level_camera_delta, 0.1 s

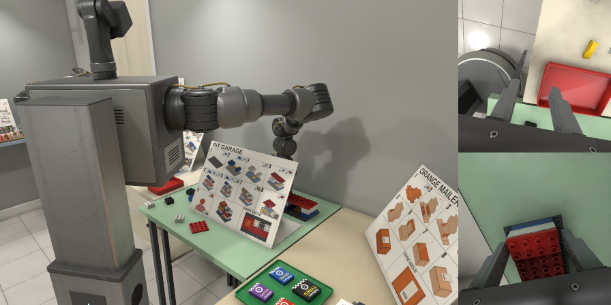R 204 598 1183, 0 100 0, 74 0 68, 73. L -415 545 1340, 1 100 0, 73 0 68, 41. Base. Camera 652, -1 33 94, 100 4 0

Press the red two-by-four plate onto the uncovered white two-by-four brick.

R500494499500500500505 L500500500 B500500500
